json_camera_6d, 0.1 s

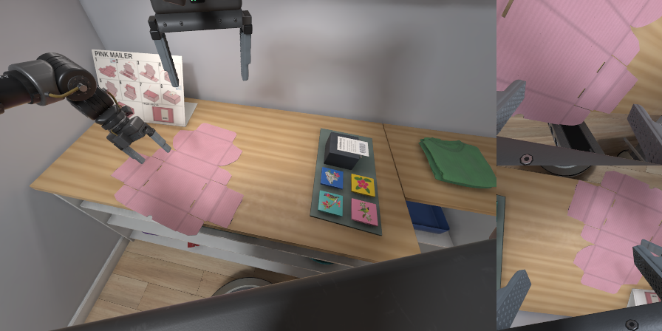R -66 -157 335, 0 60 80, -98 14 -10, 110. L -310 -37 635, 46 62 63, 89 -29 -36, 110. Head -10 53. Camera 643, 0 -60 -80
{"right": {"position": [-0.066, -0.157, 0.335], "rotation": [0.173, 0.786, -0.593, -0.985, 0.139, -0.104], "gripper": 0.110}, "left": {"position": [-0.310, -0.037, 0.635], "rotation": [0.040, -0.729, 0.683, 0.886, -0.290, -0.362], "gripper": 0.110}, "head": [-0.174, 0.924]}

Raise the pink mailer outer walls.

{"right": {"position": [-0.066, -0.157, 0.335], "rotation": [0.175, 0.786, -0.593, -0.985, 0.140, -0.105], "gripper": 0.110}, "left": {"position": [-0.328, -0.057, 0.638], "rotation": [0.192, -0.764, 0.616, 0.935, -0.048, -0.352], "gripper": 0.110}, "head": [-0.174, 0.924]}
